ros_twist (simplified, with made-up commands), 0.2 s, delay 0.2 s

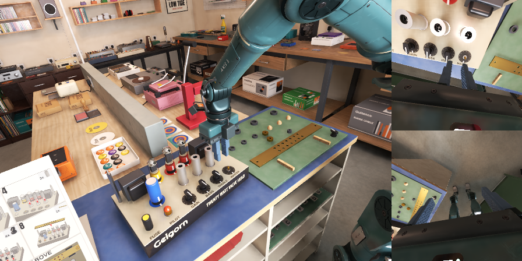R 480 -11 324, 0 0 -100, 0 -100 0, 110. L 34 599 140, 0 0 -100, 78 -62 0, 22. Base. Camera -475 520 542, 82 24 -52, 21 -97 -12

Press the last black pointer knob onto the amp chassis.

right_twist: {linear: {x: 0.000, y: 0.000, z: 0.000}, angular: {x: 0.00, y: 0.00, z: 0.00}}
right_gripper: {position: 0.110}
left_twist: {linear: {x: 0.185, y: -0.152, z: -0.015}, angular: {x: 0.01, y: -0.01, z: -0.19}}
left_gripper: {position: 0.030}
cmd_vel: {linear: {x: 0.000, y: 0.000}, angular: {z: 0.00}}
